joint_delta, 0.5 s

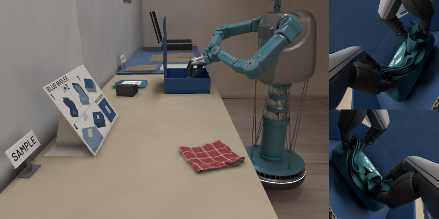R joints 86 29 -103 101 19 -57 79, 581 -65 87, 30 0 -95, 90 34 28, 4, tips 16 36 124, 21 55 126, 3 54 126. L joints 50 21 -57 100 10 -66 40, 581 54 86, 30 0 -95, -89 35 -28, 1, tips 17 -40 125, 16 -58 125, 4 -54 127. Torso joints 296. Base. Camera 672 1845 503, 5 -94 -34, -100 -5 -2

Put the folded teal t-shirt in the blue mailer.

R499496498484544515481496t503529487i498479490m501489495 L498498503488529496493499t502468485i503520491m501513493
